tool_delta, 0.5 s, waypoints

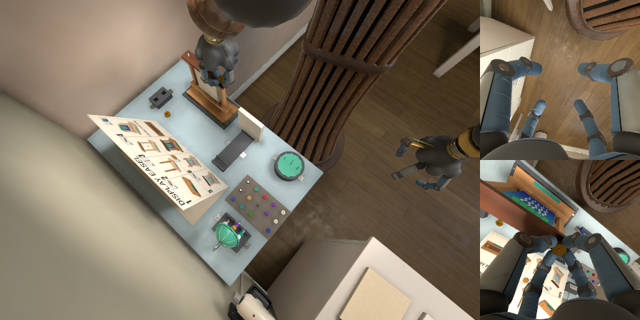R -74 684 518, 0 100 0, 63 0 -78, 21, tips 0 -21 179, 19 0 179, 0 20 179, -21 0 179. L 577 767 213, 0 100 0, -42 0 91, 90, tips 0 55 179, 55 0 179, 0 -55 179, -54 0 179. Base. Camera 1740, -1 95 30, 100 1 0

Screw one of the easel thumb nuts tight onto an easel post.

R500500500500500435509t500496500i505500500m501504500r495500500 L500500500t500500500i500500500m500500500r500500500 B500500500
